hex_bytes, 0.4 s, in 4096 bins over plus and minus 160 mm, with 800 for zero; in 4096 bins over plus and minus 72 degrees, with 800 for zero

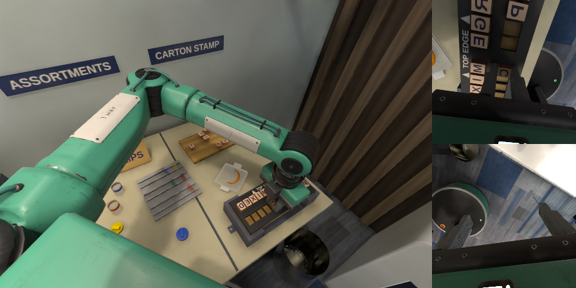R 600 258 -3, 0 100 0, 93 0 -37, 110. L 162 490 253, 0 100 0, 51 0 -86, 21. Base. Head 22 45. Camera 565, 0 71 70, 100 0 0

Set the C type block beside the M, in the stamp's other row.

80B8038068008008000008028057A27FB809800B30800800800800800
